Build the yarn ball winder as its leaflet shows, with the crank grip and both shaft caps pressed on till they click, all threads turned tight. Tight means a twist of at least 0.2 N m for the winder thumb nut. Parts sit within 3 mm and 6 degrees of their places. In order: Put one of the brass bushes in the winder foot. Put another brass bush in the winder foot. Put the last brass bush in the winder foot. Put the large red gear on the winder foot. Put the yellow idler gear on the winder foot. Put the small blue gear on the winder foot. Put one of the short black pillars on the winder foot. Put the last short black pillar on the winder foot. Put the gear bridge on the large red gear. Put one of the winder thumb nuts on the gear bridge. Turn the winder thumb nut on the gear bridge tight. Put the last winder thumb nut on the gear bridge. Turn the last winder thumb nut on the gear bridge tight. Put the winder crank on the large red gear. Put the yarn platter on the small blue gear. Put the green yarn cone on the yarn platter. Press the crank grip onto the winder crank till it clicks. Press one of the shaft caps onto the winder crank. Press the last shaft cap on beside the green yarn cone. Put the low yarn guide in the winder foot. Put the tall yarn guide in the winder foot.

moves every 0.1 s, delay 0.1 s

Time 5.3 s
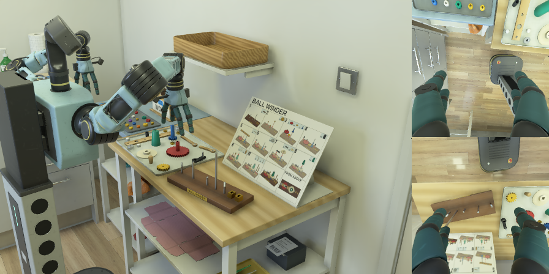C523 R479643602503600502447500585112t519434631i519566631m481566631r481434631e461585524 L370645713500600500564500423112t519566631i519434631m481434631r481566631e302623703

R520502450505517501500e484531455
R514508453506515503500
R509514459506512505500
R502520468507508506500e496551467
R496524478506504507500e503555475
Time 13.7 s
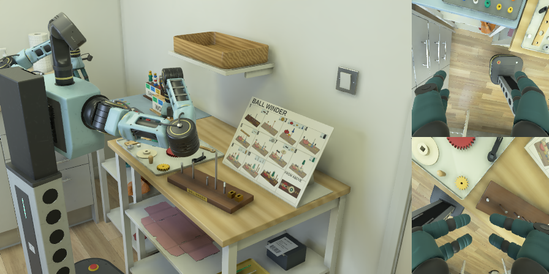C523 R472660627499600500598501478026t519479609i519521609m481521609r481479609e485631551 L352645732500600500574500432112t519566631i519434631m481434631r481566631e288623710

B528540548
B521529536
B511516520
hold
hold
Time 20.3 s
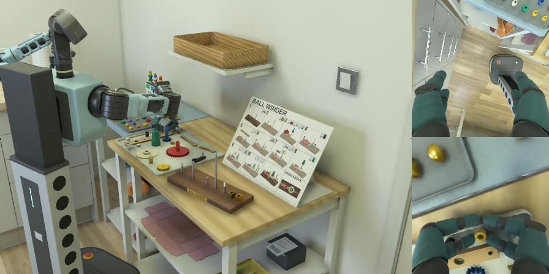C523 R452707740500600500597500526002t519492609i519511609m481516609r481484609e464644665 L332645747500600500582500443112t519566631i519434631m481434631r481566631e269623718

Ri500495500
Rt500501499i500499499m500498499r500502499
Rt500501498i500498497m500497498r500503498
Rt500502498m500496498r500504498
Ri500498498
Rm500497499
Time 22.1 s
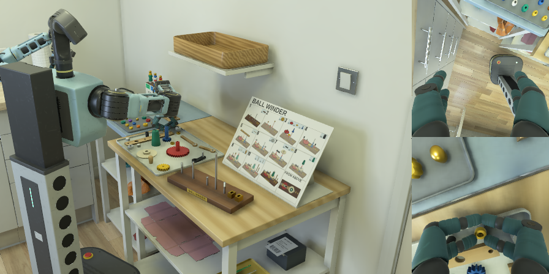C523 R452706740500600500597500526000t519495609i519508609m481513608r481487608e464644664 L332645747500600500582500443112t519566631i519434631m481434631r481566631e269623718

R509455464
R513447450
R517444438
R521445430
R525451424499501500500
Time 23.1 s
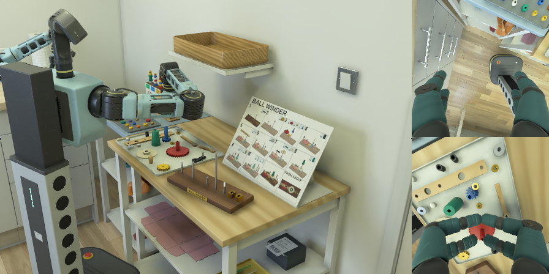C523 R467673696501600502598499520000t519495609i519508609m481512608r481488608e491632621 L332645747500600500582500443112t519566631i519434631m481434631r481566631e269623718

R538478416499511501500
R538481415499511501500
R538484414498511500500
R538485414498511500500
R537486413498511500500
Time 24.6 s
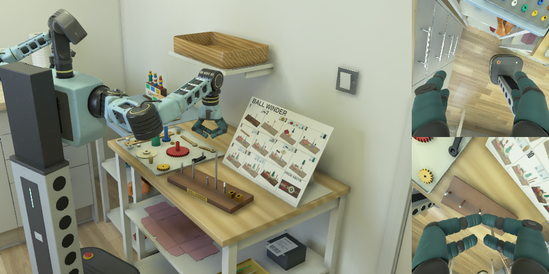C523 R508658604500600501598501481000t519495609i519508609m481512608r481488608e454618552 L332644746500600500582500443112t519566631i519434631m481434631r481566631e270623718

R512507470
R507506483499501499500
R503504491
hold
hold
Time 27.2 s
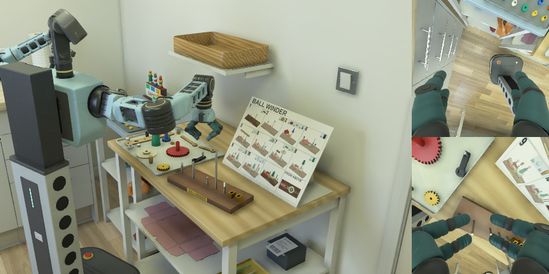C523 R499670634500600499597499477027t519479609i519521609m481521609r481479609e471620564 L332644746500600500582500443112t519566631i519434631m481434631r481566631e270623718

R479524586498504501500
R481525586497506501500
R482525586497506501500e538535587
R482525586496507501500
R480523586496507501500
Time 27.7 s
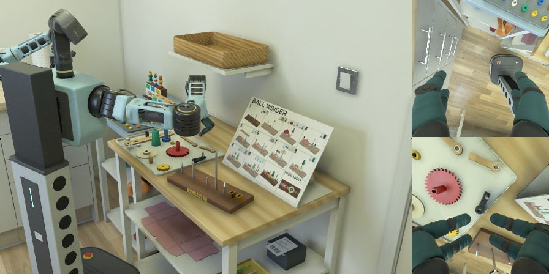C523 R492680666498600494596500471026t519479609i519521609m481521609r481479609e489634594 L332644747500600500582500443112t519566631i519434631m481434631r481566631e269623718

R478522585496507501500
R474521585496507501500
R470520584496507501500
R465518582496507501500
R462517579496506501500
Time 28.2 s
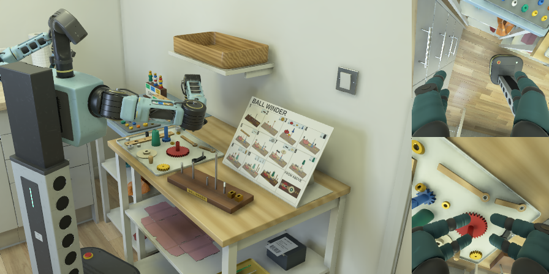C523 R484687695495599488593500463026t519479609i519521609m481521609r481479609e490640622 L332644747500600500582500443112t519566631i519434631m481434631r481566631e269623718

R461518573497505501500
R462520566498504500500
R467524553
R474527540
R483526525
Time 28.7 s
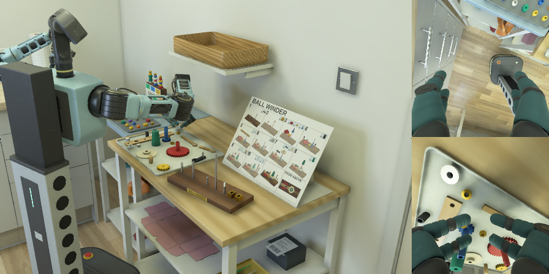C523 R470695720493598483591500458026t519479609i519521609m481521609r481479609e477643651 L332645747500600500582500443112t519566631i519434631m481434631r481566631e269623718

R491522513
R496515505
hold
hold
hold
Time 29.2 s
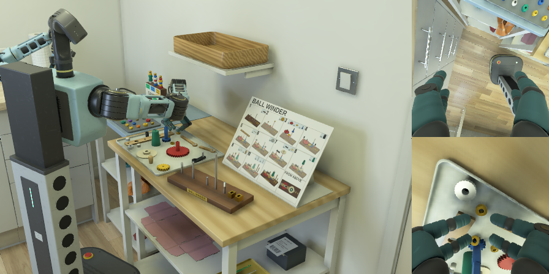C523 R466702725493598484591499457026t519479609i519521609m481521609r481479609e471645658 L332645747500600500582500443112t519566631i519434631m481434631r481566631e269623718

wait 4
R501499498
hold
hold
hold
R501506498500500501500
R501512497
R501515497
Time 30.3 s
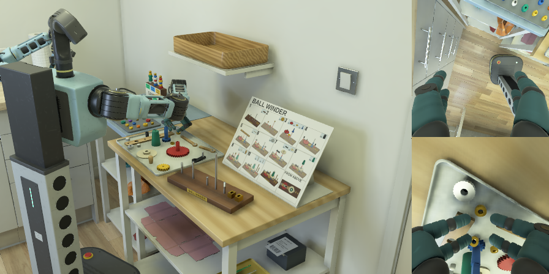C523 R467703725493598484590500457026t519479609i519521609m481521609r481479609e471645657 L332645747500600500582500443112t519566631i519434631m481434631r481566631e269623718

R500513498
R500509498
hold
hold
hold
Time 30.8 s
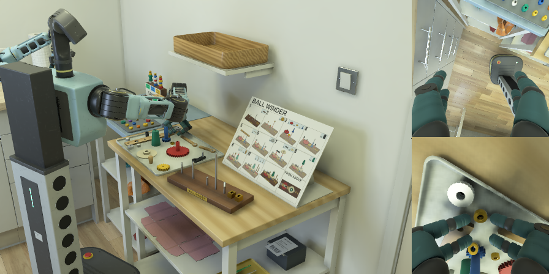C523 R467706725492598484590500457026t519479609i519521609m481521609r481480608e471647657 L332645747500600500582500443112t519566631i519434631m481434631r481566631e269623718

hold
R501500499t500505500i500495500m500495500r500503502
R501498499
R501495499t500505500i500495500m500495500r500503502
R500494498t500505500i500495500m500495500r500504501
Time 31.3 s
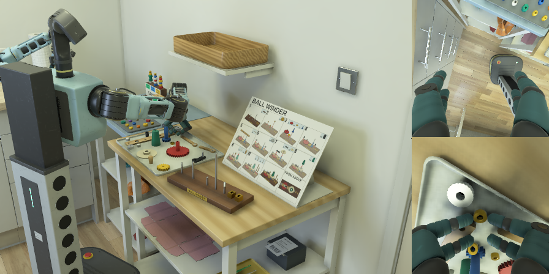C523 R467706725492598484590500457018t519483609i519517609m481517609r481483608e471647657 L332645747500600500582500443112t519566631i519434631m481434631r481566631e269623718

Rt500505500i500495500m500495500r500504501
Rt500505500i500495500m500495500r500505500
Rt500499500i500501500m500495500r500505500
R500499499i500501500m500495500r500505500
Rm500495500r500505500
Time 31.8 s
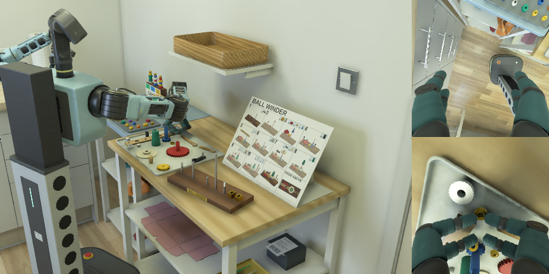C523 R467705725492598484590500457011t519487609i519514609m481510609r481489609e471646657 L332645747500600500582500443112t519566631i519434631m481434631r481566631e269623718

Rm500495500r500505500
Rm500496500r500505500
Rt500502499i500497499m500499499r500501499
Rt500504498i500494497m500496497r500504497
Rt500505500i500495500m500498499r500503499
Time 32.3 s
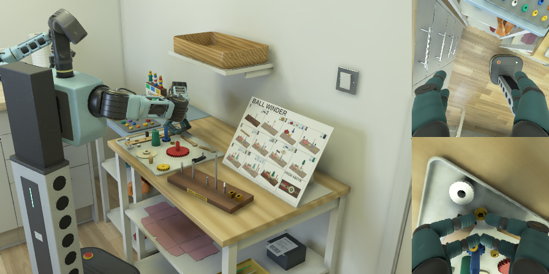C523 R467705725492598484590500457009t519487608i519512609m481506609r481493609e471646657 L332645747500600500582500443112t519566631i519434631m481434631r481566631e269623718

Rt500500501i500499500m500499500r500501500
Rt500501499i500496498m500497498r500503498
Rt500503496i500493494m500494495r500506495
Rt500505496i500492494m500492494r500508494
R500499499
R500494499
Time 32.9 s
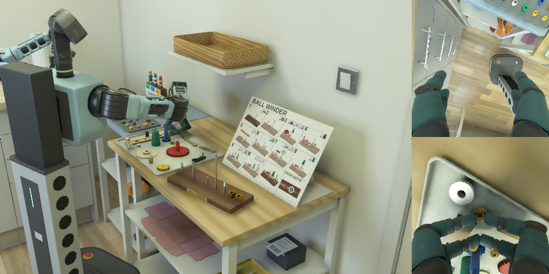C523 R467705725492598484590500457008t519487608i519512609m481505608r481494609e471646657 L332645747500600500582500443112t519566631i519434631m481434631r481566631e269623718

R501489497
R507481488500505500500i500494496m500492495r500508495
R514475475500513500500t500502500i500497499
R524468457500525500500t500501503i500499504m500499500r500502500
R531465441500536501500t500502503m500499500
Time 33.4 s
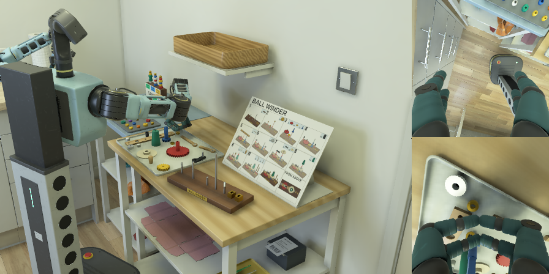C523 R469699722492598485587500452000t519492606i519505605m481505609r481494609e474645655 L332645747500600500582500443112t519566631i519434631m481434631r481566631e269623718

R532465427500545501500t500503502i500498503r500502500
R528468422500547501500t500501500i500499500m500497498r500503498
R519478439499536501500t500501499i500497498m500495497r500505497
hold
hold
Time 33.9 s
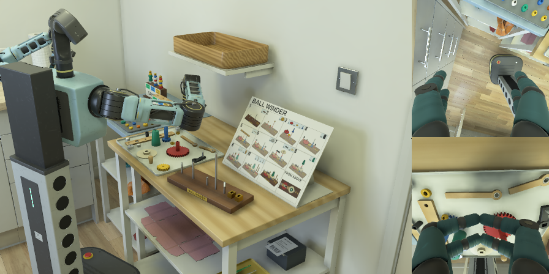C523 R479688698485599492552501415000t519493609i519506609m481506610r481494610e488643628 L332644746500600500582500443112t519566631i519434631m481434631r481566631e269623718

R501498495i500498499m500496498
R500499498499501500500r500504498
Rm500497498r500503498
Rm500497497r500503497
hold
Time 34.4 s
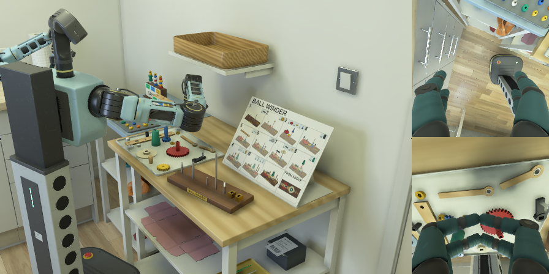C523 R480687695484598492548500412000t519493609i519506609m481506610r481494610e489643624 L332645747500600500582500443112t519566631i519434631m481434631r481566631e269623718

R498497498500494500500t500498499i500501499m500501498r500499498
R495495497501486499500t500492500i500509500m500509499r500491499
R491492496501473498500t500487500i500515500m500515500r500485500
R487490494502460498500t500489500m500515500r500486500
R485489493502449498500i500509500m500509500e502487503
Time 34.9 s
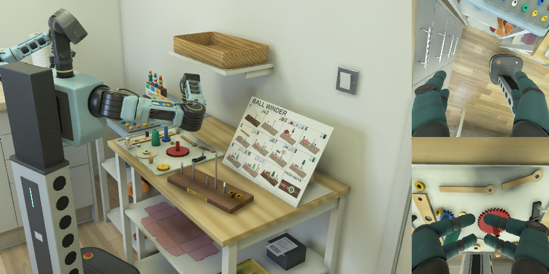C523 R478686695487599490561500421016t519483609i519515609m481516609r481484609e489643625 L332645747500600500582500443112t519566631i519434631m481434631r481566631e269623718

R483490494503443498500e502486503
R483492495503440498500
R482496497504439499500
R483502499504439499500
R484508502504438500500m500499500r500501500
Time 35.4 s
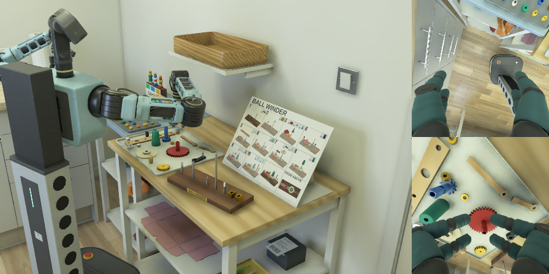C523 R472683693498599489599500484026t519479609i519521609m481522609r481478609e489639625 L332645747500600500582500443112t519566631i519434631m481434631r481566631e269623718

R487515504504438501500
R491520506504438501500
R495523508504438502500
R499526508503439502500
R501527508503441503500
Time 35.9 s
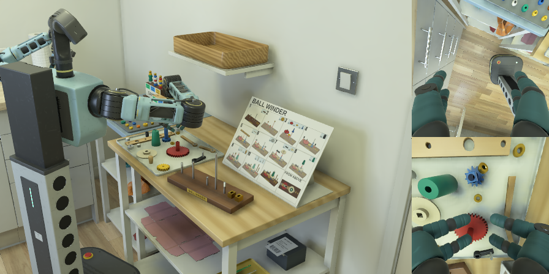C523 R468690696503600496575500566026t519479609i519521609m481521609r481479609e489641625 L332645747500600500582500443112t519566631i519434631m481434631r481566631e269623718

R502526508502443503500
R503524507502449503500
R502521506501455503500
R501519504501467502500
R501517502501478501500
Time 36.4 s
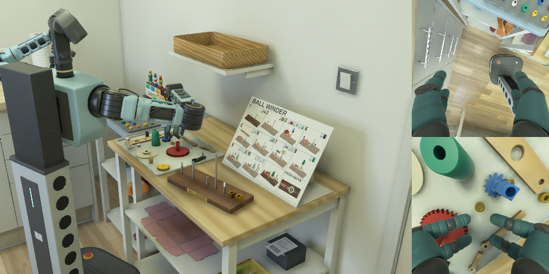C523 R469699699501600499524501597026t519479609i519521609m481521609r481479609e489643625 L332645747500600500582500443112t519566631i519434631m481434631r481566631e269623718

R501512501501488501500
hold
R500503499
hold
hold
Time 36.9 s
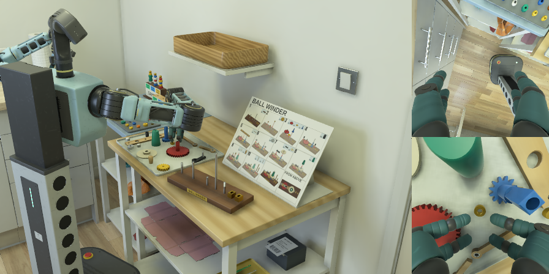C523 R469703699500600500509500600026t519479609i519521609m481521609r481479609e488644626 L332645747500600500582500443112t519566631i519434631m481434631r481566631e269623718

hold
R499503499500500499500
R498507499
R498509499
R498509499
hold
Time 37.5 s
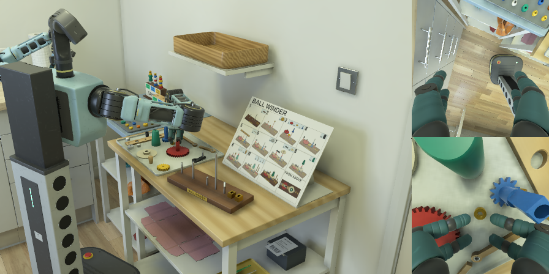C523 R469705699500600500509500600026t519479609i519521609m481521609r481479609e488645626 L332645747500600500582500443112t519566631i519434631m481434631r481566631e269623718

hold
hold
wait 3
Rt500505500i500495500m500495500r500505500
hold
Rt500505500i500495500m500495500r500505500
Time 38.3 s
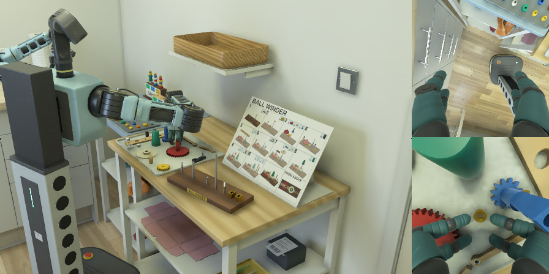C523 R469706699500600500509500600024t519480609i519521609m481520609r481480609e488645626 L332645747500600500582500443112t519566631i519434631m481434631r481566631e269623718

Rt500505500i500495500m500495500r500505500
Rt500505500i500495500m500495500r500505500
Rt500505500i500495500m500495500r500505500
Rt500505500i500495500m500495500r500505500
Rt500499500i500501500m500495500r500505500
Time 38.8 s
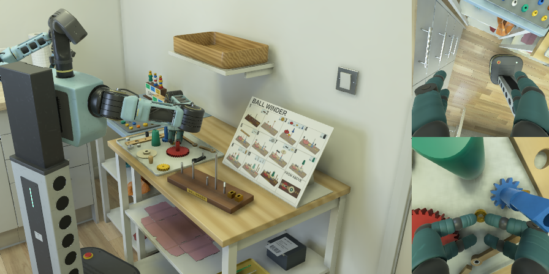C523 R469706699500600500509500600009t519488609i519513609m481512609r481487609e488645626 L332645747500600500582500443112t519566631i519434631m481434631r481566631e269623718

Rt500500499i500500499m500495500r500505500
Rm500495500r500505500
Rt500501499i500498499m500499499r500501499
Rt500503498i500495497m500498497r500502497
Rt500505497i500492495m500495495r500505495
Rt500506496i500491494m500494495r500506495
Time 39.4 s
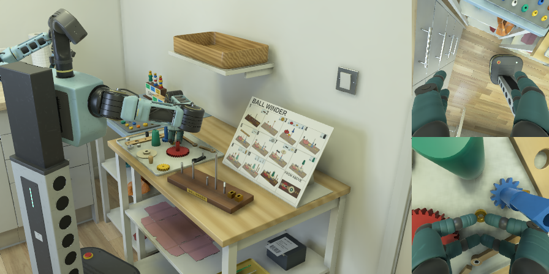C523 R469706699500600500509500600009t519488609i519513609m481507608r481493608e488645626 L332645747500600500582500443112t519566631i519434631m481434631r481566631e269623718

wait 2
R500495499
R500488498
R502477495
R505466490500501500500
R511458476500506500500
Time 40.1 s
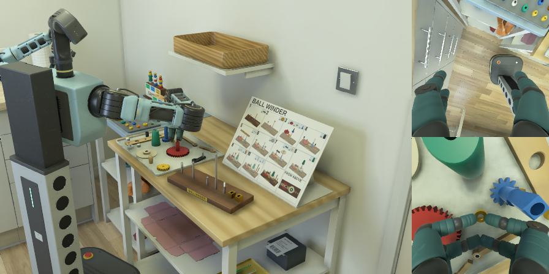C523 R469701699501600500509500600009t519488609i519513609m481506607r481494607e489643625 L332645747500600500582500443112t519566631i519434631m481434631r481566631e269623718

R517454460500512500500
R523456443500519500500
R526460430500524500500
R526465421499527500500
R524470417499529501500
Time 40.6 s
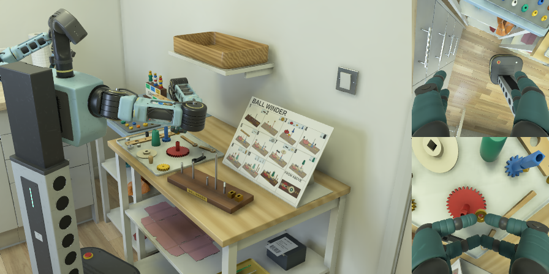C523 R476686682501600501528499596009t519488609i519513609m481506607r481494607e491637610 L332645747500600500582500443112t519566631i519434631m481434631r481566631e269623718

R521473414499530501500
R519476412499530501500
R517478411499531500500
R517482410499531500500e443475420
R517485410499531500500
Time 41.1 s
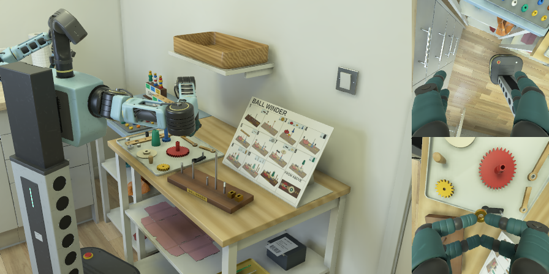C523 R484676650501600501562499579009t519488609i519513609m481506607r481494607e482627577 L332644746500600500582500443112t519566631i519434631m481434631r481566631e269623718

R517489411499530501500
R516493414499529501500
R515497419499526501500
R513503430499519501500e444494471
R511507442
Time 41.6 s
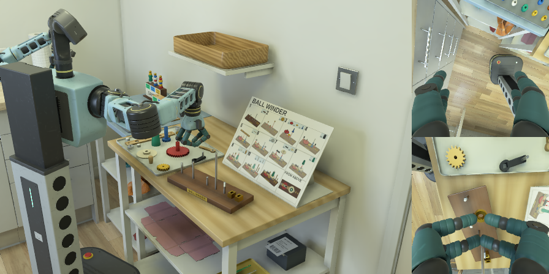C523 R491673619500600501586499551009t519488609i519513609m481506607r481494607e457620553 L332644746500600500582500443112t519566631i519434631m481434631r481566631e270623718

R509512458
R506513473
R503511485
hold
hold
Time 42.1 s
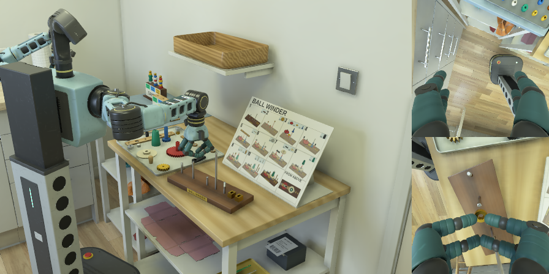C523 R494677605500600500589500545009t519488609i519513609m481506607r481494607e445619547 L332644746500600500582500443112t519566631i519434631m481434631r481566631e269623718

hold
hold
hold
hold
R499500501
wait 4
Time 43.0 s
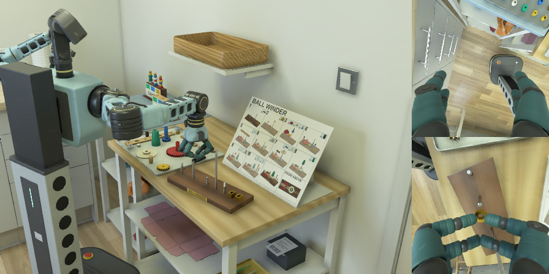C523 R494677605500600500589500545009t519488609i519513609m481506607r481494607e444619547 L332644746500600500582500443112t519566631i519434631m481434631r481566631e269623718

R498505503
R497511505
R496515506
R496515504
R497513502
R498513501
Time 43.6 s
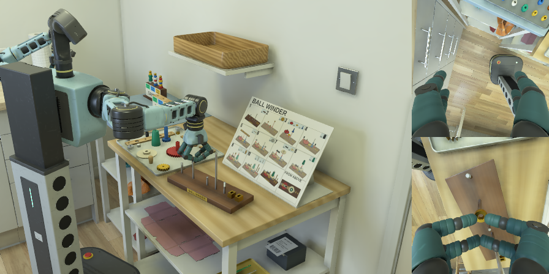C523 R493682607500600500589500545009t519488609i519513609m481506607r481494607e446618548 L332644746500600500582500443112t519566631i519434631m481434631r481566631e269623718

R499515500
R500520500
R500529500e505503501
R501536501i500495497e508504502
R500541500t500504499i500499503m500498499r500502499e510504503
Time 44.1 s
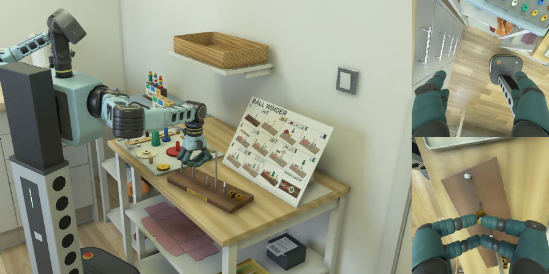C523 R492687607500600500589500545004t519488608i519508602m481506607r481494607e446618548 L332644746500600500582500443112t519566631i519434631m481434631r481566631e269623718

R500541499t500504499i500500506e510503504
R501529498i500498501
R501520499t500504498i500496498m500497498r500503498
R501511499i500495496m500496497r500504497
Rt500505498i500494496
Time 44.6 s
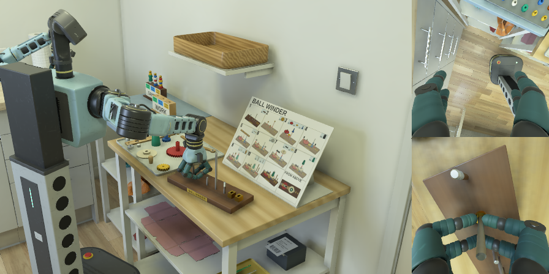C523 R492699607500600500589500545005t519488609i519510606m481506608r481494608e450619549 L332644746500600500582500443112t519566631i519434631m481434631r481566631e270623719

Rt500505497i500494496m500495496r500505496
Ri500494496r500506496
Rm500495496
hold
Rt500504498i500495497m500496497r500504497
Rt500501499i500498499m500499499r500501499
Rt500499500i500501500m500502500r500498500
Rt500497500i500503500m500504500r500496500
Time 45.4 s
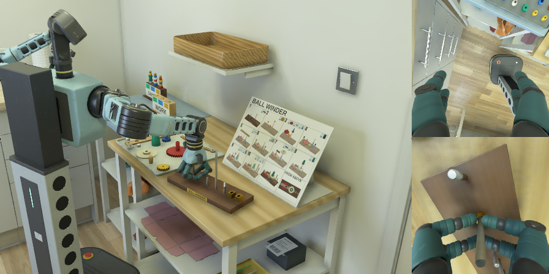C523 R492700607500600500589501545005t519488609i519509605m481506607r481494607e450619550 L332645747500600500582500443112t519566631i519434631m481434631r481566631e270623719

Rt500495500i500505501m500506500r500494500
Rt500491500i500513502m500513501r500487501
Rt500493500i500511503m500512501r500488501
Ri500507503
Ri500502502m500504501r500496501
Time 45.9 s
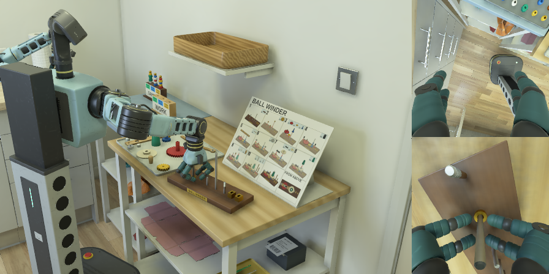C523 R493700607500600500589500545023t519480609i519519607m481517608r481483608e450619550 L332644746500600500582500443112t519566631i519434631m481434631r481566631e270623719

hold
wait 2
R499498500
R498489503
R496477508
R493459517500503500500
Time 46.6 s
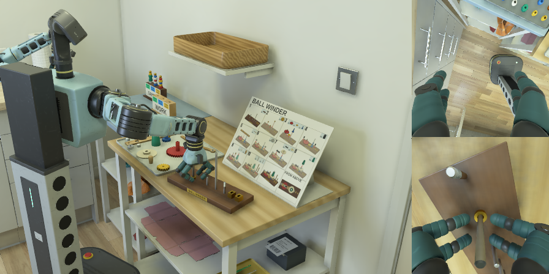C523 R492700607500600500589500545027t519478609i519521609m481521609r481479609e450619549 L332644746500600500582500443112t519566631i519434631m481434631r481566631e270623719

R488445526500507500500e504503501
R484435536500513500500e514506505
R481431545500517500500e527508511
R479435554500520500500e544509523
R477442563500522500500
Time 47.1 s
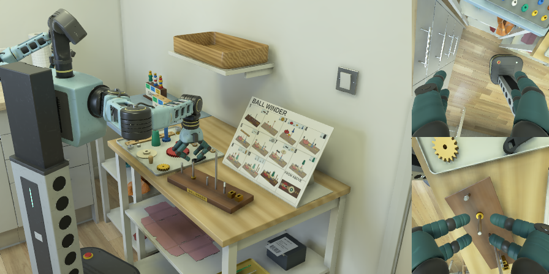C523 R488680617500600500593500536027t519478609i519521609m481521609r481479609e452620550 L332644746500600500582500443112t519566631i519434631m481434631r481566631e269623718

R476456572500523500500
R476469580501523500500
R476485585501523500500
R476498588501523501500
R476509589501523501500
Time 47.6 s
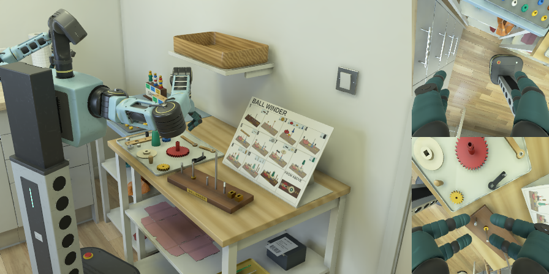C523 R480664647501600499600499505027t519478609i519521609m481521609r481479609e482626577 L332644746500600500582500443112t519566631i519434631m481434631r481566631e270623718

R476516589502523500500e536521597
R474520588502523500500
R472523587502523499500
R470525585501523499500
R469528583501523499500
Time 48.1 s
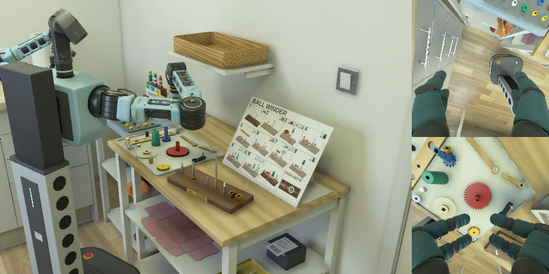C523 R472669677500600499598500478027t519478609i519521609m481521609r481479609e491632606 L332644747500600500582500443112t519566631i519434631m481434631r481566631e269623718

R470529577501521499500
R473531570502519499500
R478531557502514500500
R483530545502509500500
R488527530
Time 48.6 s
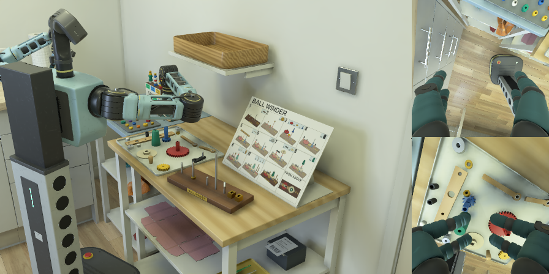C523 R462680705500600498589499453027t519478609i519521609m481521609r481479609e487638635 L332645747500600500582500443112t519566631i519434631m481434631r481566631e269623718

R493523518
R496516509
hold
hold
hold
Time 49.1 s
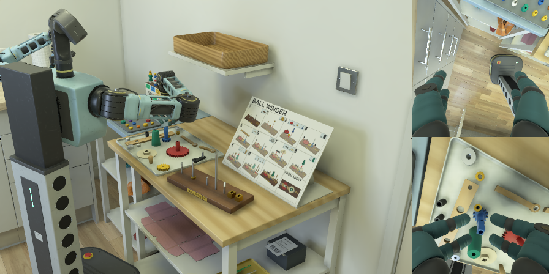C523 R459688713500600499587500450027t519478609i519521609m481521609r481479609e483641642 L332645747500600500582500443112t519566631i519434631m481434631r481566631e269623718

hold
hold
hold
hold
R501499498
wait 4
